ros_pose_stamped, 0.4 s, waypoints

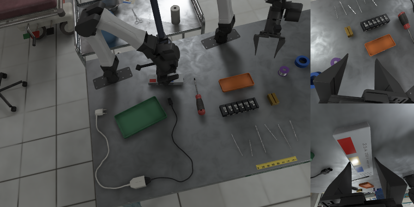R 188 -59 19, 11 35 -93, -92 38 3, 66. L 319 364 125, 52 -37 -77, -66 -75 -8, 75. Camera 859 -240 1015, -49 8 -87, 34 93 -11
right_pose: {position: {x: 0.1884, y: -0.0594, z: 0.0190}, orientation: {x: -0.543, y: 0.818, z: 0.117, w: 0.148}}
right_gripper: {position: 0.0656}
left_pose: {position: {x: 0.3190, y: 0.3639, z: 0.1250}, orientation: {x: 0.874, y: -0.346, z: 0.330, w: 0.084}}
left_gripper: {position: 0.0750}

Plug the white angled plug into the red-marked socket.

right_pose: {position: {x: 0.1861, y: -0.0634, z: 0.0244}, orientation: {x: -0.543, y: 0.819, z: 0.114, w: 0.143}}
left_pose: {position: {x: 0.3155, y: 0.3541, z: 0.1223}, orientation: {x: 0.851, y: -0.402, z: 0.331, w: 0.074}}
